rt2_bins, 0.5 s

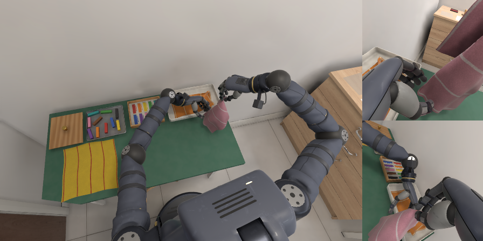R 490 -215 286, 12 12 -99, 71 68 17, 0, tips 15 39 124, 21 54 125, 4 55 125, -13 49 121, -27 51 109. L 542 -176 91, -62 -42 -66, -56 83 0, 38, tips 15 -20 124, 21 -73 125, 4 -75 125, -13 -74 122, -28 -76 109. Base. Camera 110 106 924, 45 -16 -88, -28 -96 3

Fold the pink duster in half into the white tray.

0 128 128 128 128 128 128 255 128 128 128 128 128 128 128 128 128 128 128 128 128 128 128 120 123 126 128 129 127 153 128 132 128 128 126 128 128 129 128 128 128 128 128 128 128 128 128 128
